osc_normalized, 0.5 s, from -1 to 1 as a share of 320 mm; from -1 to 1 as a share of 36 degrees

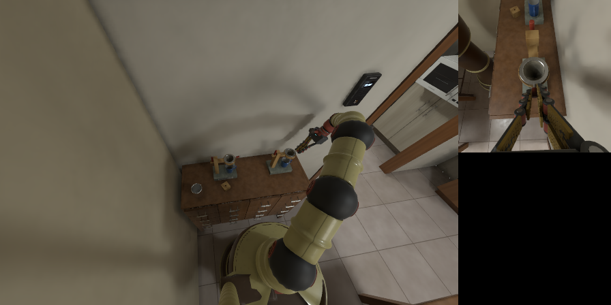R 616 -363 198, -2 45 -89, 100 4 0, 10. Camera 53 176 1021, 59 -6 -81, -11 -99 0

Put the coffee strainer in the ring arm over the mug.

[0.000, 0.002, -0.004, 0.007, 0.000, 0.000, 0.61]
